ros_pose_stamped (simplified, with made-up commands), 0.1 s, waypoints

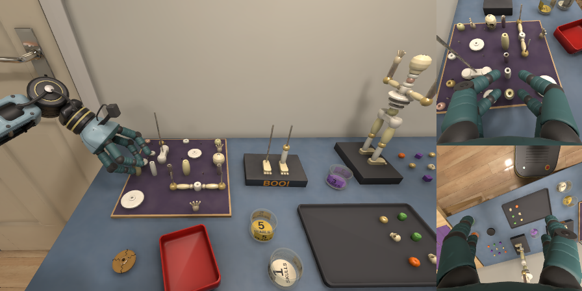R 381 -280 298, 0 0 -100, 0 100 0, 112, tips 19 -66 131, 19 66 131, -19 66 131, -19 -66 131. L 435 348 58, 18 -67 -72, -97 -26 1, 27, tips 19 22 131, 19 -22 131, -19 -22 131, -19 22 131. Base. Head 20 37. Camera 134 30 402, 75 27 -61, 34 -94 0
right_pose: {position: {x: 0.3810, y: -0.2797, z: 0.2983}, orientation: {x: 0.000, y: -1.000, z: 0.000, w: 0.001}}
right_gripper: {position: 0.1117}
right_thumb: {thumb_x: 0.0186, thumb_y: -0.0659, thumb_z: 0.1311}
right_index: {index_x: 0.0186, index_y: 0.0657, index_z: 0.1312}
right_middle: {middle_x: -0.0186, middle_y: 0.0657, middle_z: 0.1312}
right_ring: {ring_x: -0.0186, ring_y: -0.0657, ring_z: 0.1312}
left_pose: {position: {x: 0.4350, y: 0.3482, z: 0.0580}, orientation: {x: 0.737, y: -0.562, z: 0.297, w: 0.230}}
left_gripper: {position: 0.0272}
left_thumb: {thumb_x: 0.0186, thumb_y: 0.0218, thumb_z: 0.1308}
left_index: {index_x: 0.0186, index_y: -0.0216, index_z: 0.1312}
left_middle: {middle_x: -0.0186, middle_y: -0.0218, middle_z: 0.1310}
left_ring: {ring_x: -0.0186, ring_y: 0.0219, ring_z: 0.1310}
base: {forward: 0.0000, left: 0.0000, turn_left: 0.000}
head: {pan: 0.346, tilt: 0.650}

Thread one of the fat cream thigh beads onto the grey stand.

right_pose: {position: {x: 0.3808, y: -0.2801, z: 0.2982}, orientation: {x: 0.000, y: -1.000, z: 0.000, w: 0.001}}
left_pose: {position: {x: 0.4349, y: 0.3482, z: 0.0537}, orientation: {x: 0.737, y: -0.562, z: 0.300, w: 0.226}}
left_gripper: {position: 0.0266}
left_index: {index_x: 0.0186, index_y: -0.0207, index_z: 0.1311}
left_middle: {middle_x: -0.0186, middle_y: -0.0220, middle_z: 0.1310}
left_ring: {ring_x: -0.0186, ring_y: 0.0220, ring_z: 0.1309}
base: {forward: 0.0000, left: -0.0001, turn_left: 0.000}
head: {pan: 0.329, tilt: 0.652}
